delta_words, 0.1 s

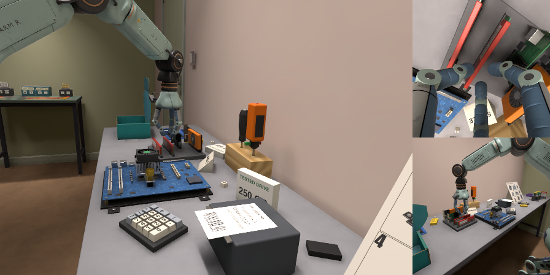R -129 214 897, -1 100 -2, 92 1 40, 22, tips 0 -19 146, 16 9 147, -17 9 147. Base. Camera 303, 1 25 97, 100 -4 0

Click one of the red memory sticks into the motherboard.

R down 1 away 1 tipaway 0 open 1t500500500i501500500m500500500
